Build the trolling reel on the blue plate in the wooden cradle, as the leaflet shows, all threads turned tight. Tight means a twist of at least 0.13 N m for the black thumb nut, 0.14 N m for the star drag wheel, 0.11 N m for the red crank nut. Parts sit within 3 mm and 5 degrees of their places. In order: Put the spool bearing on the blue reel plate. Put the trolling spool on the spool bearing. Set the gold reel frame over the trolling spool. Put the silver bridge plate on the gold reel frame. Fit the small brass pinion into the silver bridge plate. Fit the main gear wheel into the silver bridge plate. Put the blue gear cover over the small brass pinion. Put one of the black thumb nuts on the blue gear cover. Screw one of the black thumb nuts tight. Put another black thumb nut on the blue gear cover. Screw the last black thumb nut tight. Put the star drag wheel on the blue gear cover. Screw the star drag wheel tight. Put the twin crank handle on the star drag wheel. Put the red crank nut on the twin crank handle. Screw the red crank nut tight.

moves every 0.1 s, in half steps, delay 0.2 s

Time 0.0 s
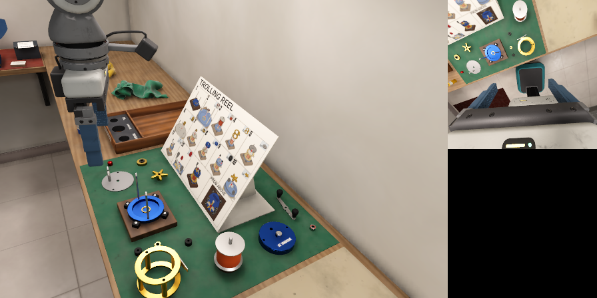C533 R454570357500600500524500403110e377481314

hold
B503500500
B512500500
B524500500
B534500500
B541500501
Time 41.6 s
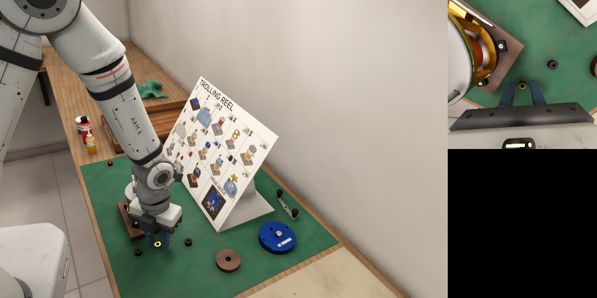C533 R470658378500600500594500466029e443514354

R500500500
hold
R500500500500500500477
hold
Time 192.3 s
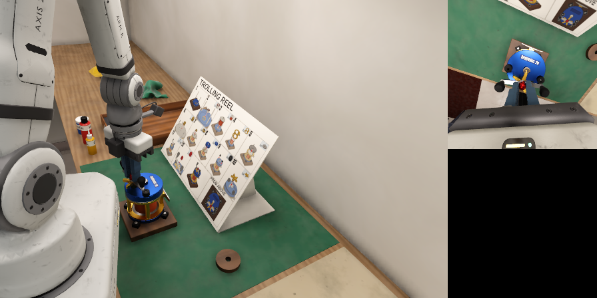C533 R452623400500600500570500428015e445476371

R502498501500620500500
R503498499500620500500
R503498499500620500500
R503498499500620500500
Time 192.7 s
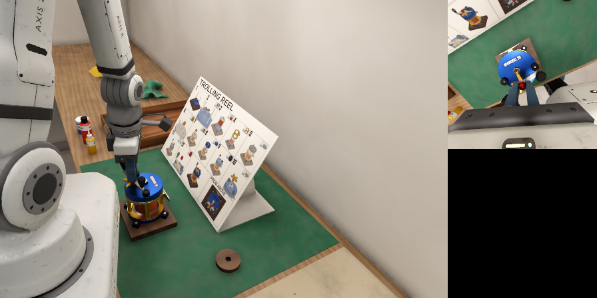C533 R452623400500600500504500400015e445476371

R503498499500620500500
R503498499500620500500
R503498499500620500500
R501498498500620500500
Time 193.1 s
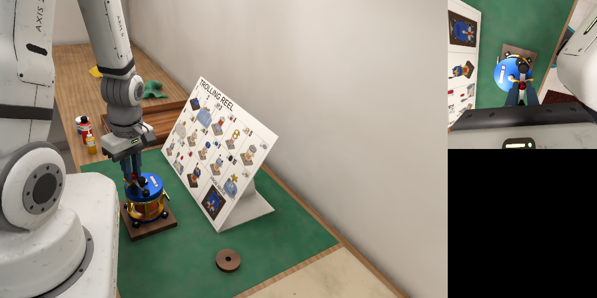C533 R452623400500600500422500438015e445476371

R501498498500612500500
R501498498500574500500
R501498498500532500500
hold
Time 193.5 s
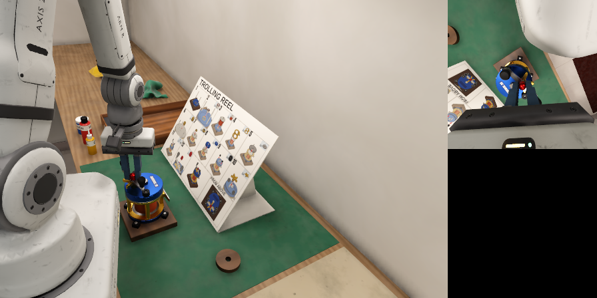C533 R452623400500600500400500505015e445476371

hold
R501496498500500500510
R501496498500498500509
hold
hold
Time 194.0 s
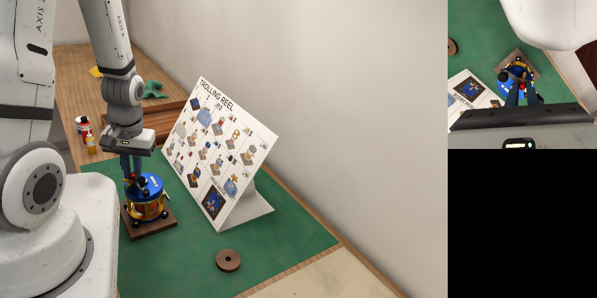C533 R452623400500600500400500508015e445476371

R500500500500492500500
R500502500500454500500
R500500500500412500500
R500500500500386500500
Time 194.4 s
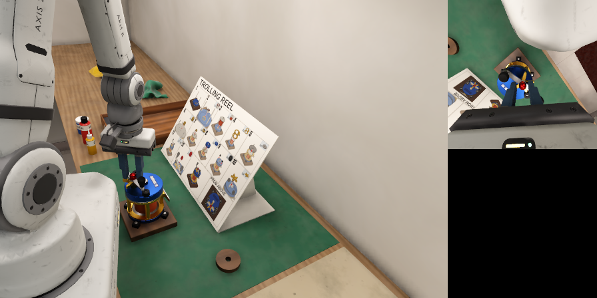C533 R452623400500600500400500503024e445476370

R500500500500380500500
R500500500500380500500
R500500500500380500500
R500500500500380500500
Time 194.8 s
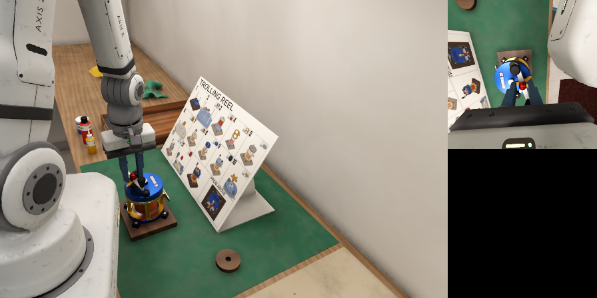C533 R452623400500600500427500432024e445476370

R500500500500380500500
R500498500500380500500
R500498500500380500500
R500500500500380500500
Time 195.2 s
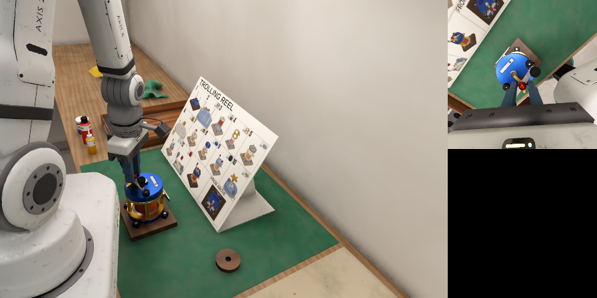C533 R452623400500600500491500400024e445476371

R500500500500380500500
R500500500500380500500
R501500498500380500500
R501500498500380500500
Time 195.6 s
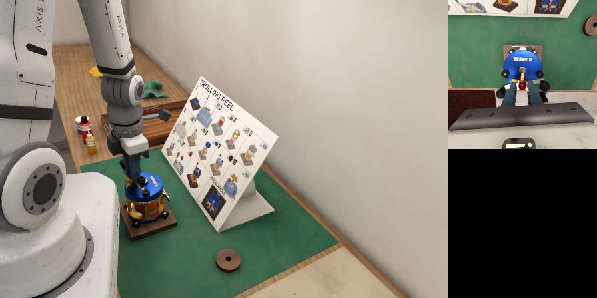C533 R452623400500600500568500426024e445476370

R500500500500380500500
R500500500500380500500
R500500500500380500500
R500498500501380498500
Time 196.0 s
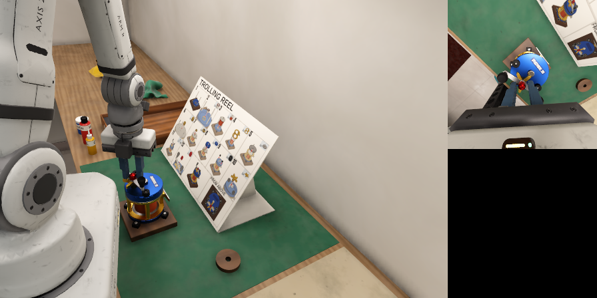C533 R453623400500600500600500501024e445476370

R500498500501380498500
R498500499500380500500
R500500500500382500500
R500500500500382500500
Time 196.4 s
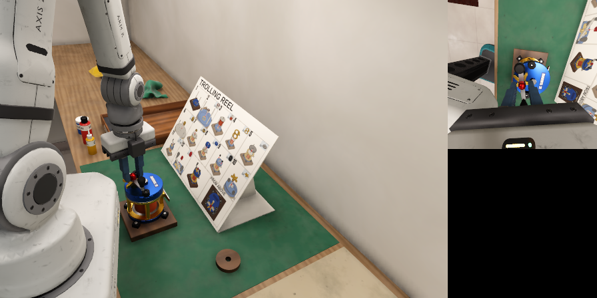C533 R452623400500600500558500581024e445476370

R500500500500380500500
R500500500500380500500
R500500500501388498500
R500500500501426498500
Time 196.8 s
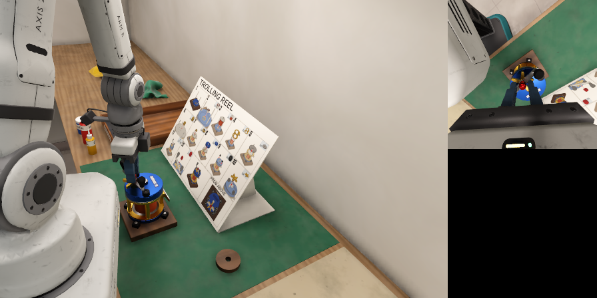C533 R452623400500600500489500599024e445476370

R500500500500468500500
hold
R500498500500500500476
R500498500500502500500
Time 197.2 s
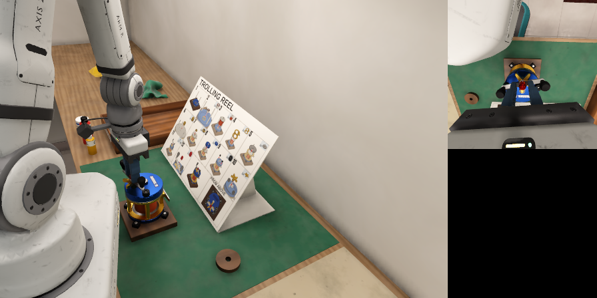C533 R452623400500600500439500579024e445476370

hold
hold
hold
hold
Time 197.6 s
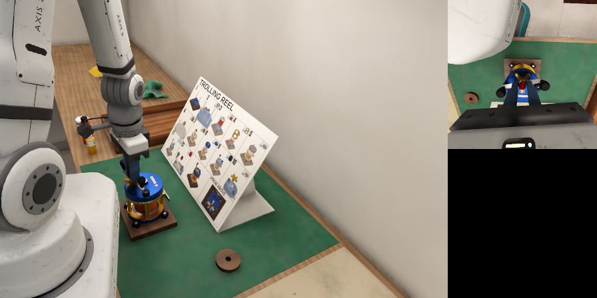C533 R452623400500600500440500580016e445476370

R501500498500508500500
R501500498500546500500
R501500498500588500500
R500500500500614500500
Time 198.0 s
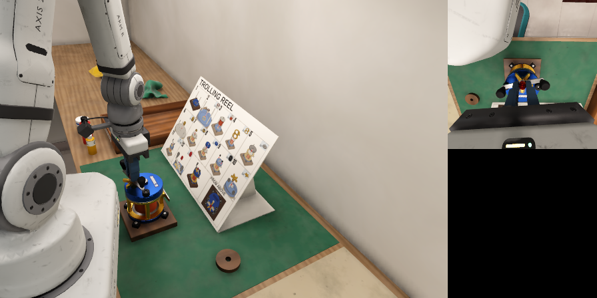C533 R452623400500600500450500586015e445476370

R500500500500620500500
R500500500500620500500
R500500500500620500500
R500500500500620500500
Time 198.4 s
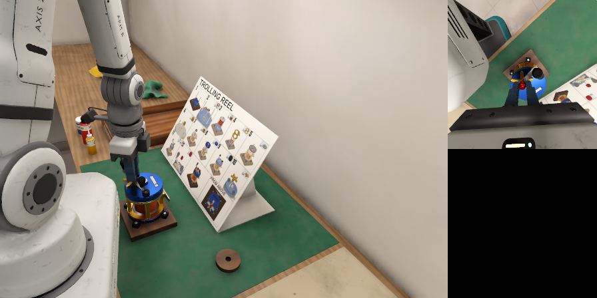C533 R452623400500600500518500598015e445476370

R500500500500620500500
R500500500500620500500
R500500500500620500500
R500500500500620500500
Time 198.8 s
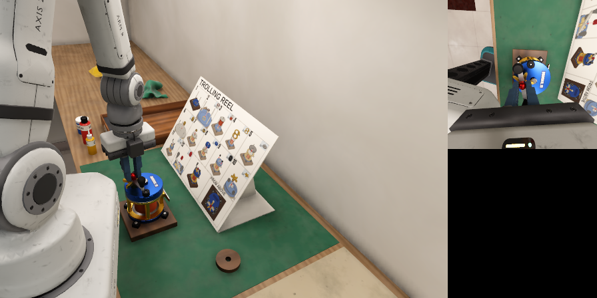C533 R452623400500600500590500544015e445476370

R500500500500620500500
R502500501500620500500
R502500501500620500500
R502500501500620500500
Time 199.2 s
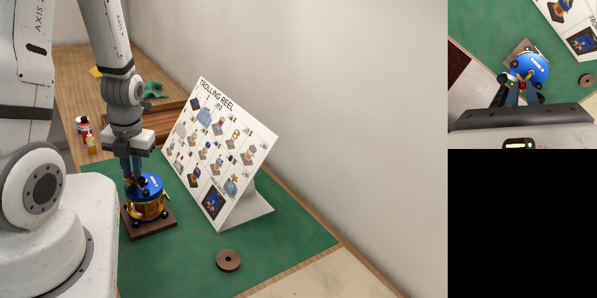C533 R452623400500600500593500463015e445476370

R502500501500620500500
R502500501500620500500
R502500501500620500500
R503500499500620500500
